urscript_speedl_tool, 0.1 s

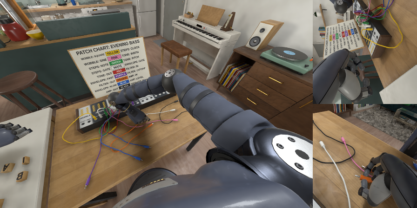R -69 571 348, 29 91 29, 72 -1 -69, 0, tips 18 35 106, 20 56 108, 7 44 63, -10 41 57, -22 41 52. L -580 429 179, -38 70 60, -84 0 -54, 10, tips 17 -29 107, 17 -65 107, 6 -43 74, -10 -40 66, -21 -40 59. Base. Camera 604, 0 78 63, 100 0 0

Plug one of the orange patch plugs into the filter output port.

speedl(in_tool([0.020, -0.005, -0.048, -0.08, -0.43, 0.34]), a=5) # right
rq_move(254) # right
set_thumb([0.000, 0.000, 0.000]) # right
set_index([0.000, 0.000, 0.000]) # right
set_middle([0.000, 0.000, 0.000]) # right
set_ring([0.000, 0.000, 0.000]) # right
set_little([0.000, 0.000, 0.000]) # right
speedl(in_tool([0.000, 0.000, 0.000, 0.00, 0.00, 0.00]), a=5) # left
rq_move(227) # left
set_thumb([0.000, 0.000, 0.000]) # left
set_index([0.000, 0.000, 0.000]) # left
set_middle([0.000, 0.000, 0.000]) # left
set_ring([0.000, 0.000, 0.000]) # left
set_little([0.000, 0.000, 0.000]) # left
set_base([0.000, 0.000, 0.00])
